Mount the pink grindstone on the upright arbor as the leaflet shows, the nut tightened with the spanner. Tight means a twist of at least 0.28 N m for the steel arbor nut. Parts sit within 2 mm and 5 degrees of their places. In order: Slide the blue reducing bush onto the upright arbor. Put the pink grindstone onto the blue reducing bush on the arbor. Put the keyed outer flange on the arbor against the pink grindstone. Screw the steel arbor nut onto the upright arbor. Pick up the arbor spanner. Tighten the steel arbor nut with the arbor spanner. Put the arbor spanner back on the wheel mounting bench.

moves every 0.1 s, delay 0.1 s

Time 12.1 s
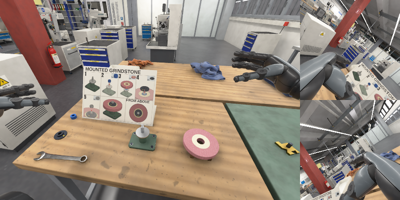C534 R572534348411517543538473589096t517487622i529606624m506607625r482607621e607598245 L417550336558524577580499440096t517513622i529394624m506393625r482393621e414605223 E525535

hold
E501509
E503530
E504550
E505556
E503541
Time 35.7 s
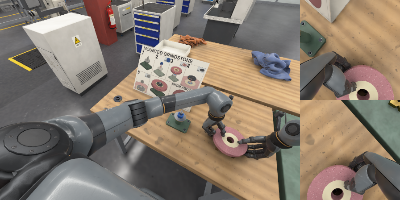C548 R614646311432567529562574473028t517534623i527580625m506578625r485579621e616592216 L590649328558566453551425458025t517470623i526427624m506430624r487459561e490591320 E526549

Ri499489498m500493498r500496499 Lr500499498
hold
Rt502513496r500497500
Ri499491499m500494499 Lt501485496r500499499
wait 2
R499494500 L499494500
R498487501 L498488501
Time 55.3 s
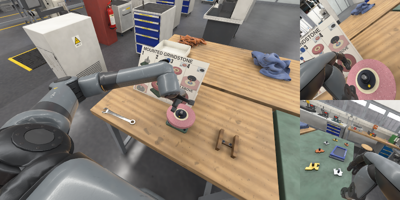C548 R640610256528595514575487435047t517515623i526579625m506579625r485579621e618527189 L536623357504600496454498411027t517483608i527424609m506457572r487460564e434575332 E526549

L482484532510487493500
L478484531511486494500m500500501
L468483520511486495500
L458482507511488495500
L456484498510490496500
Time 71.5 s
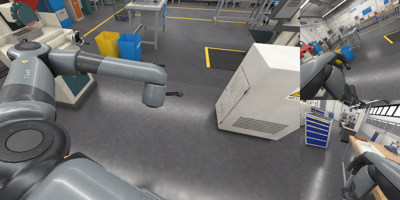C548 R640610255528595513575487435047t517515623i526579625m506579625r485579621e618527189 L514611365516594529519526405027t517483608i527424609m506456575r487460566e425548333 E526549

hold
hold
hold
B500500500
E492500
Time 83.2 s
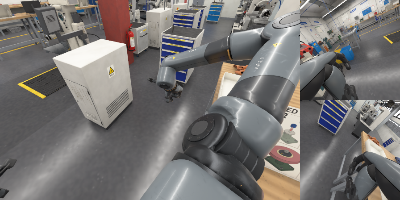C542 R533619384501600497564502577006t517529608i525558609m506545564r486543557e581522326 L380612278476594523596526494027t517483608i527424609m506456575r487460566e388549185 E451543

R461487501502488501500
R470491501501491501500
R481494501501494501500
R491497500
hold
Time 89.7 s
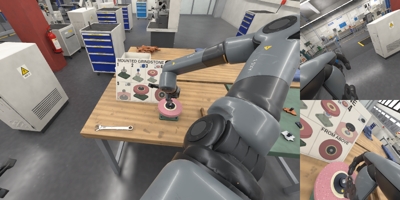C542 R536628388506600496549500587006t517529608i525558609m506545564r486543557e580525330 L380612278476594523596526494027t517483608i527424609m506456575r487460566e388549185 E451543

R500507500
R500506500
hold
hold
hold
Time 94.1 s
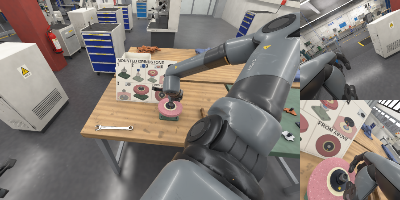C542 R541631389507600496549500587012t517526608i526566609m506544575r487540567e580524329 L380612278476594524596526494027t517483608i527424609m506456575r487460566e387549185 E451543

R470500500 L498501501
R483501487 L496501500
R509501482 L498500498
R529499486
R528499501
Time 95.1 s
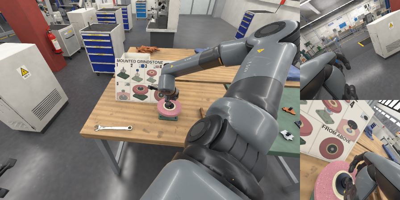C542 R534631390506600496549500587012t516526608i526566609m506544575r487540567e578528332 L380612278476594523596526494027t517483608i527424609m506456575r487460566e387550185 E451543

R508499482 L499500498
R528498486e508482484
R528499501
R524502511 L502499500
R496500516500501500500 L503498502
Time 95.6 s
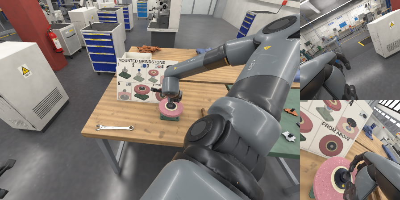C542 R541631388507600496549500587012t517526608i526566609m506544575r487540567e581525329 L380612278476594524596526494027t517483608i527424609m506456575r487460566e388549185 E451543

R474500512 L501500502
R469500500 L498501501
R481500488 L496502499
R507500482
R529499485
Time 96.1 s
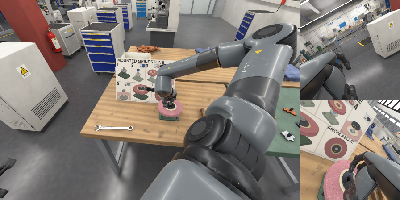C542 R534631385507600496550500587012t517526608i526566609m506544575r487540567e580528331 L380612278476594523596526494027t517483608i527424609m506456575r487460566e389549184 E451543

R527499496
R525502502 L503499500
R511500503 L504498501
hold
R497500501 L498501500
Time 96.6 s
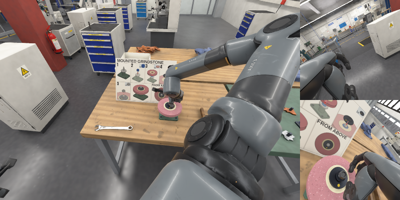C542 R541631386506600496550500587012t517526608i526566609m506544575r487540567e580524328 L380612278476594523596526494027t517483608i527424609m506456575r487460566e387550185 E451543

hold
R497500500 L499500498
hold
R501500501
R502499506
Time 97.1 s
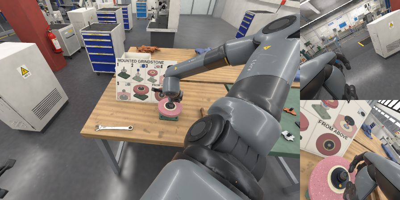C542 R541631386507600496550500587012t517526608i526566609m506544575r487540567e580524329 L380612278476594523596526494027t517483608i527424609m506456575r487460566e388549184 E451543

R500499510
R485499512
R472499510 L500500501
R472499499
R487501486 L498501501
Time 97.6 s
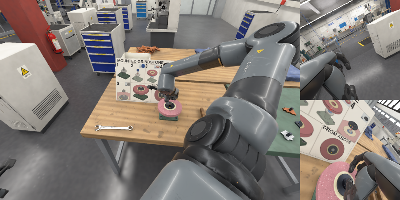C542 R534631391506600496549500587012t516526608i526566609m506544575r487540567e579528332 L380612278476594524596526494027t517483608i527424609m506456575r487460566e387549185 E451543

R511501482 L499501500
R529499486
R527499501
R515501513
R490501518
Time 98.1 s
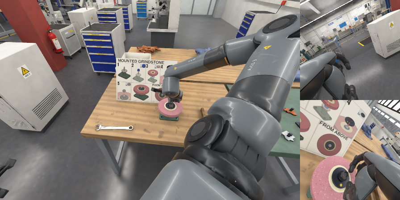C542 R541631387507600496550500587012t517526608i526566609m506544575r487540567e580524329 L380612278476594524596526494027t517483608i527424609m506456575r487460566e388549185 E451543

R471501514
R471500500
R487500486t502502499
R510499481
R529499486
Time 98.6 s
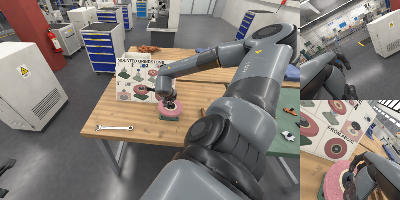C542 R533631386507600496549500587012t517526607i526566609m506544575r487540567e579529332 L380612278476594523596526494027t517483608i527424609m506456575r487460566e388549184 E451543

R527500501 L502498499
R513501515
R489501520i500501501
R471501514 L499501502
R471499499t503501500
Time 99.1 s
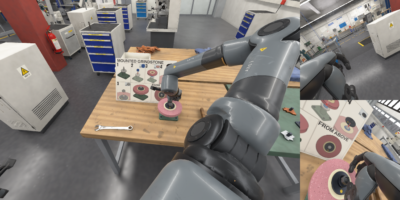C542 R536632390506600496549500587013t515526608i526566609m506544575r487540567e579528332 L380612278476594523596526494027t517483608i527424609m506456575r487460566e387549185 E451543

R485500487 L499501500
R510500482
R530499486 L501499499
R528499501
R515502512i500496498
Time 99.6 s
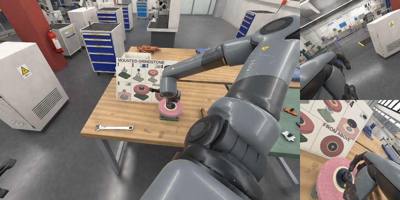C542 R540631385507600496550500587013t517527608i526569610m506544575r487540567e580525329 L380612278476594523596526494027t517483608i527424609m506456575r487460566e388549184 E451543

R489500518
R471501513
R471500500
R487500486t502502499 L498501500
R510499481
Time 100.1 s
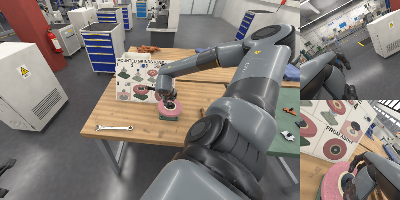C542 R533632387507600496550500587012t517527608i526566609m506544575r487540567e579529332 L380612278476594523596526494027t517483608i527424609m506456575r487460566e388549184 E451543

R530499486 L502499498
R528500501
R519502511
R492500517 L502499501
R472500513
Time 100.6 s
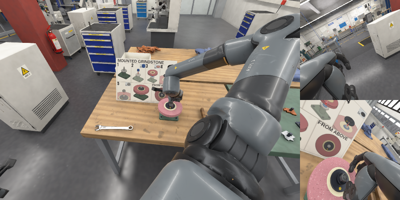C542 R541632389507600496550500587012t517526607i526566609m506544575r487540567e579524330 L380612278476594524596526494027t517483608i527424609m506456575r487460566e387549185 E451543

R470500500 L498501501
R484501488 L497501500
R509500482 L499500498
R529498486
R528499500
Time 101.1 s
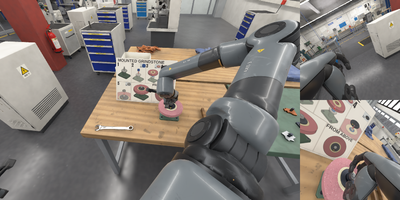C542 R535631385506600497549500587013t518526607i526568609m506544575r487540567e580528331 L381612278476594523596526494027t517483608i527424609m506456575r487460566e388549184 E451543

R516501513 L502499500
R490501519
R471501514
R473501498
R488500484
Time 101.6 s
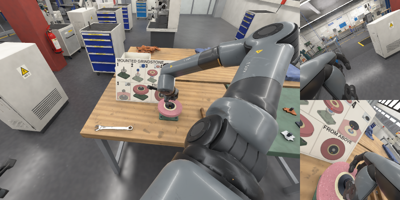C542 R534632390506600496550500587012t518527607i526566609m506544575r487540567e579529332 L380612278476594523596526494027t517483608i527424609m506456575r487460566e388549184 E451543

R512499480
R530499486
R527500501
R514502513i500495499
R490500518 L500500500
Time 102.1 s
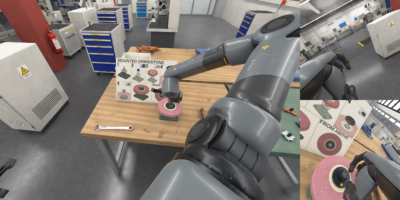C542 R541632386507600496550500587012t518527607i526567609m506544575r487540567e580524329 L380612278476594524596526494027t517483608i527424609m506456575r487460566e388549185 E451543

R472500514
R472500505
R485500496i500501500
R496500493
hold
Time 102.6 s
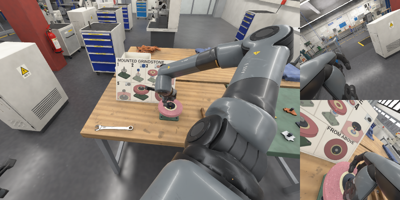C542 R532632389507600496549500587012t518527607i526566609m506544575r487540567e579530333 L380612278476594523596526494027t517483608i527424609m506456575r487460566e388549184 E451543

hold
R501500500
R500500500
R498500496
R500499491
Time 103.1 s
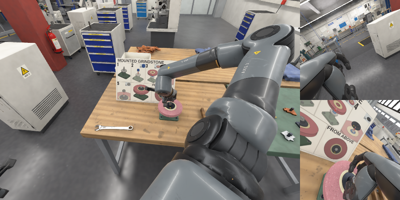C542 R532632389507600496550500587012t518527607i526566609m506544575r487540567e578530333 L380612278476594523596526494027t517483608i527424609m506456575r487460566e388549184 E451543

R515499488
R529499490e508481484
R526500502i500499500
R514501512
R491500517
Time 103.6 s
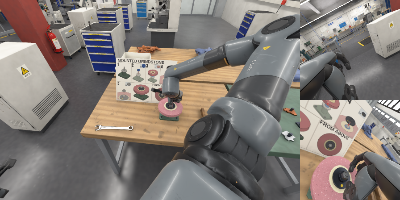C542 R541632387507600496550500587012t518527607i526567609m506544575r487540567e580525329 L380612278476594523596526494027t517483608i527424609m506456575r487460566e388549185 E451543

R471500513
R470500500
R484501488 L497502501
R509500482
R529499486
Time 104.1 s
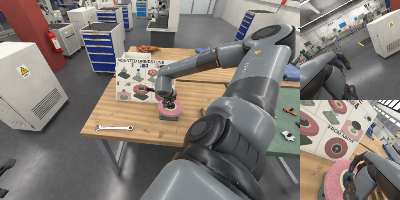C542 R533632386507600496549500587012t517526607i526566609m506544575r487540567e579530332 L380612278476594523596526494027t517483608i527424609m506456575r487460566e389549184 E451543

R529499501 L503498499
R517501512
R490500518
R470501514
R474501503 L498501501
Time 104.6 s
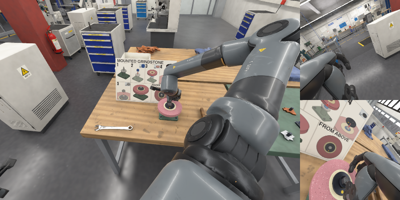C542 R537632390506600496550500587012t517526607i526566609m506544575r487540567e579527331 L380612278476594524596526494027t517483608i527424609m506456575r487460566e387550185 E451543

R488500494
R498499493
hold
hold
hold
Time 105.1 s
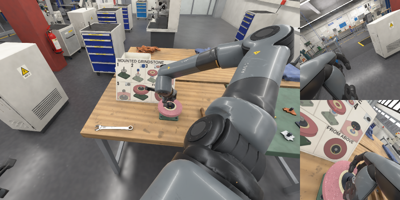C542 R532632389507600496550500587012t518526607i526566609m506544575r487540567e578530334 L380612278476594524596526494027t517483608i527424609m506456575r487460566e387549185 E451543

hold
hold
R498493500t500499501i500501500
R493489501t500497501i500503500
R480492502500498501500t500496500i501504500
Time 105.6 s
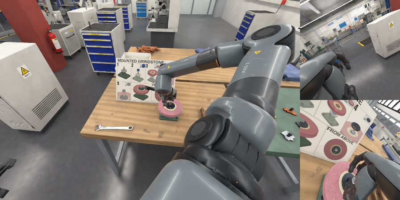C542 R531630390507600496550500587013t517525608i526567609m506544575r487540567e578530333 L380612278476594523596526494027t517483608i527424609m506456575r487460566e388549185 E451543

R467500502500497501500
R457505495500496501500
R452508487501496501500
R452511481501496501500
R453513477501495501500
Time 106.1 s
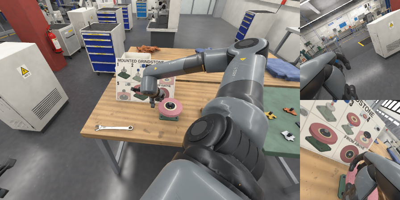C542 R512632387505600497544500590018t517522607i526570609m506544575r487540567e574539340 L380612278476594523596526494027t517483608i527424609m506456575r487460566e388549184 E451543

R455514475501495501500
R456515476501495502500e474527514
R455518479500495502500e468526513
R454519482500496501500e466531511
R454519484500496501500e465531508
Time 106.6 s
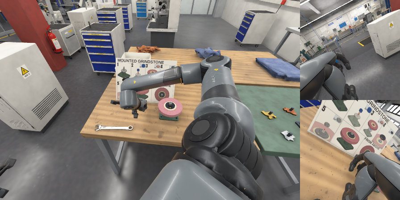C542 R487640375503600498536500593018t517522607i526570609m506544575r487540567e560555348 L380612278476594523596526494027t517483608i527424609m506456575r487460566e388550185 E451543

R454519484501495502500
R453518484501495502500
R454518483500496501500
R457515484500496501500
R462512486501496502500
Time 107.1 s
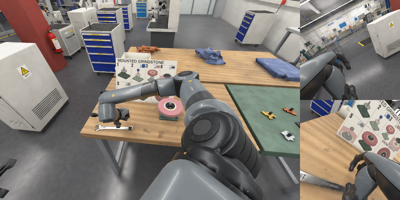C542 R462650367502600499528501596018t517522607i526570609m506544575r487540567e539570351 L380612278476594523596526494027t517483608i527424609m506456575r487460566e388549185 E451543

R472507490501497502500
R482503493
R491501496500499501500
hold
R500500500
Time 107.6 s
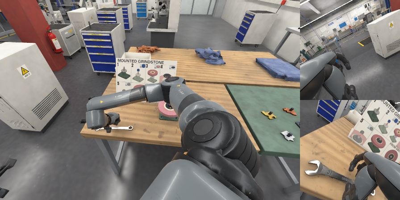C542 R450653363500600500524500597018t517522607i526570609m506544575r487540567e528575349 L380612278476594523596526494027t517483608i527424609m506456575r487460566e388549185 E451543

hold
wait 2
R502502500
R504505499500499499500
R504509499
R502512499
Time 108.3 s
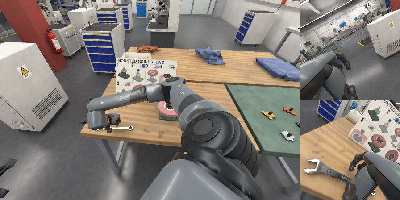C542 R451655363500600500523500597018t517522607i526570609m506544575r487540567e528575349 L380612278476594523596526494027t517483608i527424609m506456575r487460566e388549185 E451543

R501512499
R501509499
R500504500
hold
hold
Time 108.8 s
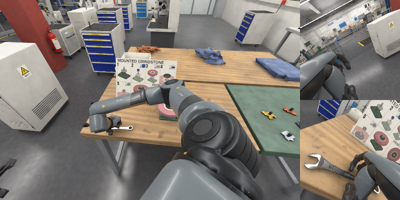C542 R452659363500600500523500597018t517522607i526570609m506544575r487540567e528577349 L380612278476594523596526494027t517483608i527424609m506456575r487460566e388549185 E451543

R500500500
hold
R500501500
R500502500
R501502500
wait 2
R500500500
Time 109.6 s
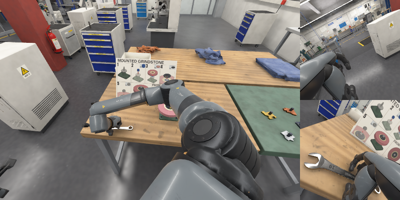C542 R452660363500600500523500597018t517522607i526570609m506544575r487540567e528578348 L380612278476594523596526494027t517483608i527424609m506456575r487460566e388549185 E451543

hold
R500501500
R500502500
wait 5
R500501499
hold
hold
hold
hold
R501502500t500503500i500497500
Rt500505500i500495500
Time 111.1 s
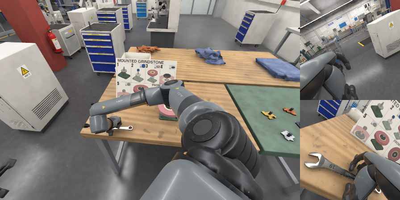C542 R452660363500600500523500597017t517523607i526570609m506544575r487540567e528578348 L380612278476594523596526494027t517483608i527424609m506456575r487460566e388549185 E451543

hold
Ri500496500
Ri500501500
Rt500502500
Rt500502500
Rt500503501
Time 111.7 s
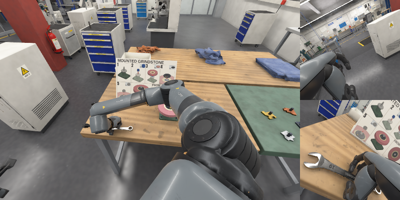C542 R452661363500600500523500597010t518529607i526567608m506544575r487540567e528578349 L380612278476594523596526494027t517483608i527424609m506456575r487460566e388549185 E451543

Rt500503501
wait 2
Rt500501500
hold
Rt500501500
Rt500498500i500499500
Rt500504498i499493498m500500498r500500498
Rt501510495i499488495m500500497r500500497
Rt501513494i499487494
R500499500i499489495m500500497r500500497
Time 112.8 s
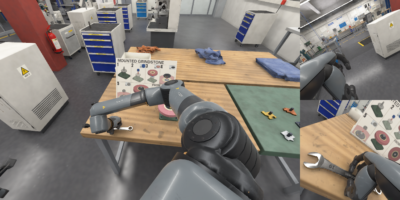C542 R452661363500600500523500597003t517534606i525562607m506544572r487540565e528578348 L380612278476594523596526494027t517483608i527424609m506456575r487460566e388549185 E451543

R500494500t502511496i499490496m500500497r500500497
R502488500t502509497i499492497m500500497r500500497
R510481501500501501500t502506498i499494498m500500497r500500497
R521477502500503501500t502503499i500497499m500500497r500501498
R534475504500505501500t502500500i500499500m500500499
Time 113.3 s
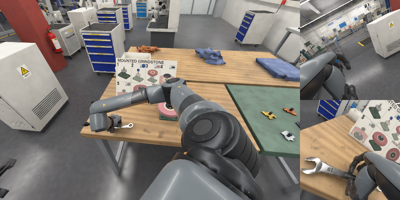C542 R454656363500600500524500597002t516534607i525562608m506544568r487540561e531576349 L380612278476594523596526494027t517483608i527424609m506456575r487460566e388549184 E451543

R544475505500506501500t502500499m500500501r500501501
R549478505500506501500t501501499m500500503r500500502
R550480504500506500500t501504499i500497499
R551482504500506500500t500504499i500497499r500500502
R551482505500506501500i500497499r500500501
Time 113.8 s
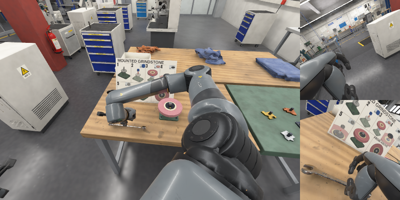C542 R479643365498600501535500594000t518536606i525560608m506544570r487541561e555559350 L380612278476594523596526494027t517483608i527424609m506456575r487460566e388549184 E451543

R542486504t499501502i500498502m500500505r500499505
R521494502499502500500t499501502i500497502
Rt500502501i500497501m500500504
Rt500503500i500495500
R498501501500500500500t500494500i501504500
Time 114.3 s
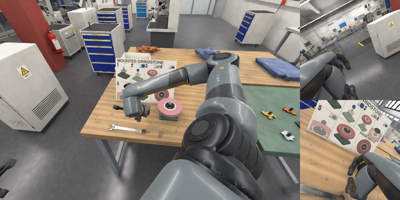C542 R492639366496600500539501592000t517538608i525556609m506544574r487540566e564552347 L380612278476594523596526494027t517483608i527424609m506456575r487460566e387549185 E451543

R496503502t499487501i501511500
R491506504t500484501i502515500
R483511506
R477515503500499499500t500494499
R474516490500499498500t500498499
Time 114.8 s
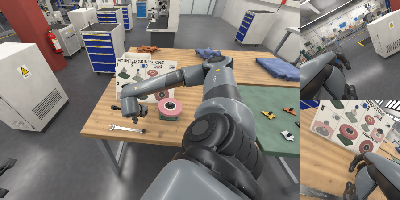C542 R488641368496600500539501592015t517524608i526568609m506544575r487540566e560556348 L380612278476594523596526494027t517483608i527424609m506456575r487460566e387549185 E451543

R473516480500499498500
R475516482500499498500
R478516489
R484514495
R491510497500499500500
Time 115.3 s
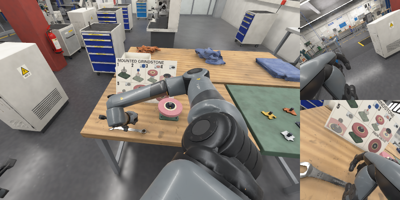C542 R475650362500600500538500593018t517522607i526570609m506544575r487540566e547568351 L380612278476594523596526494027t517483608i527424609m506456575r487460566e388549185 E451543

R497504499
hold
hold
hold
hold
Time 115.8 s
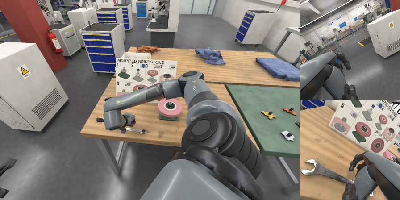C542 R473653361500600500537500593018t517522607i526570609m506544575r487540566e544570350 L380612278476594523596526494027t517483608i527424609m506456575r487460566e388549185 E451543

R500500501
hold
hold
R500504500500499500500
R500508500
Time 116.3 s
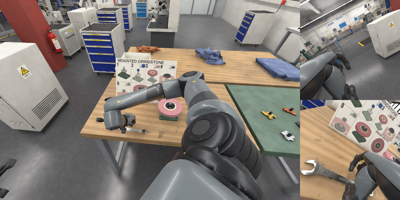C542 R473653361500600500537500593018t517522607i526570609m506544575r487540566e544570350 L380612278476594523596526494027t517483608i527424609m506456575r487460566e388549185 E451543

R501513500500498500500
R500515500
R500514500
R500510500
R500505499
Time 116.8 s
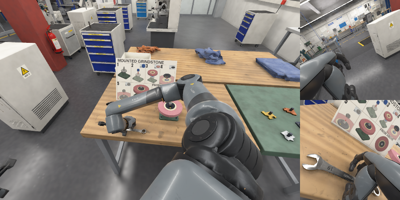C542 R473660361500600500535500594018t517522607i526570609m506544575r487540566e543573350 L380612278476594523596526494027t517483608i527424609m506456575r487460566e388549185 E451543

R500502499
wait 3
R500501500t500502500i500498500
Rt500505500i500495500
hold
Ri500496500
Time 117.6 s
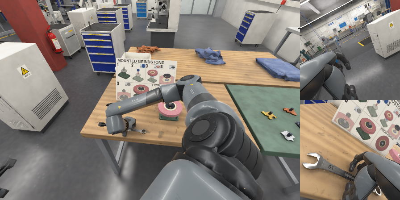C542 R473660361500600500535500594014t517525607i526567608m506544575r487540566e543574350 L380612278476594523596526494027t517483608i527424609m506456575r487460566e388549185 E451543

Ri500496500
Rt500502500i500496500
R501501500t500502500i500496500
Rt500503500i500501500
R500501500t500503501
